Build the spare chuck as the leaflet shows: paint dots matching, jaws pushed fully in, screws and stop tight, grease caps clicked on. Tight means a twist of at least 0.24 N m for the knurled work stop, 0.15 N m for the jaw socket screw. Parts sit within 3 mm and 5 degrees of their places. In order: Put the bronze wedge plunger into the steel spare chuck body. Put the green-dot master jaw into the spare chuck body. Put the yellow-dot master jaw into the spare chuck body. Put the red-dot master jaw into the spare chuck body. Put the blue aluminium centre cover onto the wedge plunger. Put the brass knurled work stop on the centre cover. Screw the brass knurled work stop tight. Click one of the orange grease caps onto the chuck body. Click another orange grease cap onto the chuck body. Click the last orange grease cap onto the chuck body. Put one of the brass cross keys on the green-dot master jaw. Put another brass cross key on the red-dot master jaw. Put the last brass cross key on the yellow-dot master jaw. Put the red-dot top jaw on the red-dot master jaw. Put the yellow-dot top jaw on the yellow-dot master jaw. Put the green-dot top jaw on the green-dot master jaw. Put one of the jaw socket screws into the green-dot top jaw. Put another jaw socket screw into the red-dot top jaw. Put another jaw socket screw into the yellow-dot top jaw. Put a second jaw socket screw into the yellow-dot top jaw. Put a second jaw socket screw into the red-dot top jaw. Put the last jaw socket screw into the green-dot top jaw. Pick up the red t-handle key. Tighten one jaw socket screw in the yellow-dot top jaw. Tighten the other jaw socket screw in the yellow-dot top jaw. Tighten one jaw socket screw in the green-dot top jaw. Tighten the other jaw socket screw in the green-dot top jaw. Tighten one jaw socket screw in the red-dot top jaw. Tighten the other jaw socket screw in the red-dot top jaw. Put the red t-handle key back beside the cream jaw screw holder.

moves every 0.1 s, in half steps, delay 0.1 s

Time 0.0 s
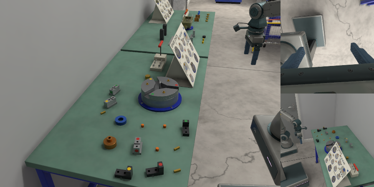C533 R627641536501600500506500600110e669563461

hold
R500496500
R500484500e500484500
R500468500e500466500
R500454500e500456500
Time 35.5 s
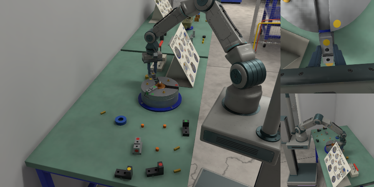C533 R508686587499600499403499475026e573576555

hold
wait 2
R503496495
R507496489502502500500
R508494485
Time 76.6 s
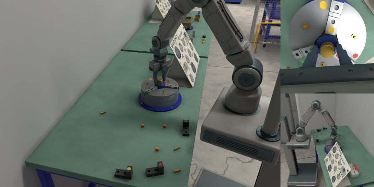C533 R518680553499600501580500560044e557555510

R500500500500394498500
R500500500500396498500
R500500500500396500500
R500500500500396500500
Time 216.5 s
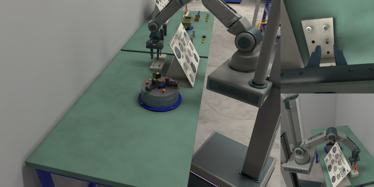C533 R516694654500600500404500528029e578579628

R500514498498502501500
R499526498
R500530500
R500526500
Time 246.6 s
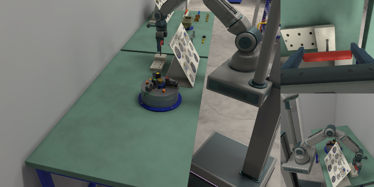C533 R527683674500600500527500596110e579574623

R500500500500500500460
R500500500500500500460
R500500500500500500490
R500498500500500500490
R500488500500500500490
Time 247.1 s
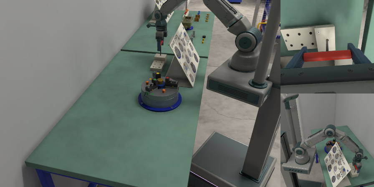C533 R527683674500600500527500596095e579574623

R500472500
R500456500
R502444499
R500436500
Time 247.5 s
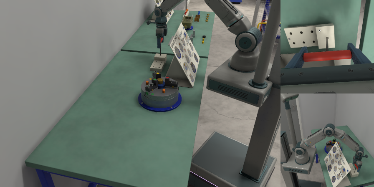C533 R527676674500600500527500596095e581571622

R500434500
R500448500
R500464500
R500484500
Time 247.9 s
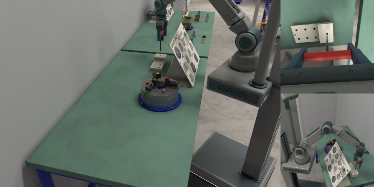C533 R527663674500600500527500596095e585566619

R500494500
hold
hold
R499496489500494500500
R496490476500486500500
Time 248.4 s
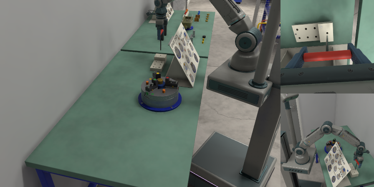C533 R527662673500600500525500597095e585565619

R493482455500474500500
R491476436500460500500
R488468418500450500500
R486464410500444498500
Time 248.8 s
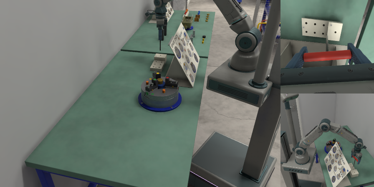C533 R525658663499600501502499600095e587561615

R485462405500442498500
R485464405498442500500
R487464406498440500500
R487462406500440500500
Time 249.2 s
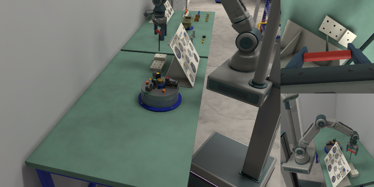C533 R522650642500600500459500591095e593554606

R485462403500442500500
R485464403498442500500
R485466405498440500500
R485466405500440500500
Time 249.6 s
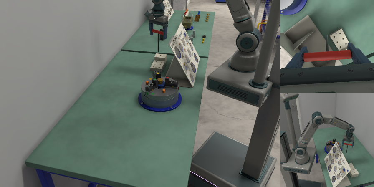C533 R519642621500600500423500564095e598550599

R485468403500440500500
R485472403500440500500
R485482403500440498500e497496472
R486494401500438500500e490500473
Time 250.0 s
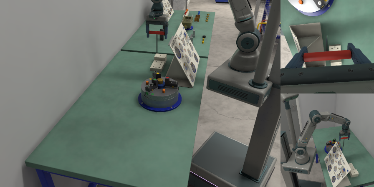C533 R516635597500600501402500518095e599547592

R485516403498440500500
R487536412498446500500
R487552429500456500500
R491556446500466500500
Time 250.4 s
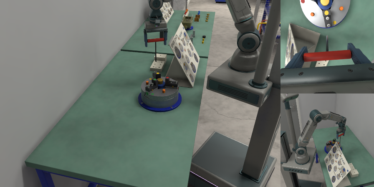C533 R514642578500600500403500477095e594549589

R495546470500482500500
R500530492500494502500
R502514500
hold
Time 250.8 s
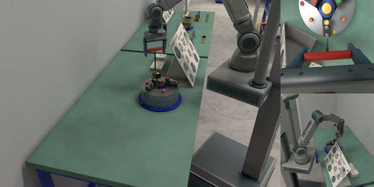C533 R513649574500600500405500468095e591551588

R500500500
hold
hold
R502506500
R502512500499498498500
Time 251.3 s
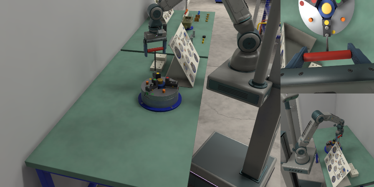C533 R513650574499600500405500468095e591551588

R500514500
R500512502500500500500
hold
hold
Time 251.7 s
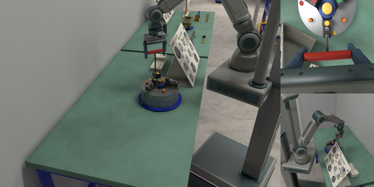C533 R513652574500600500405500468095e590552589

hold
R500500500500516500500
R500502500502536500500
R500502498502564500500
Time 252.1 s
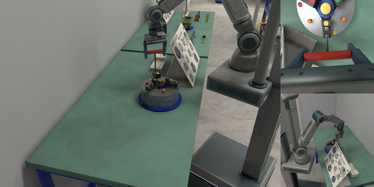C533 R513652574500600500402500480095e590552588

R500502500500590500500
R498502500500602500500
R498500500500604500500
R500500500500604500500
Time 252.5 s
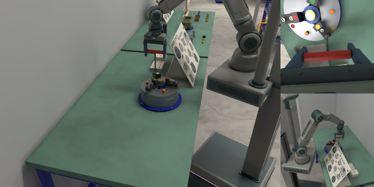C533 R513653574500600500409500542095e590551585

R500500500500604500500
R500500502500604500500
R500500502500604500500
R500500500500604500500
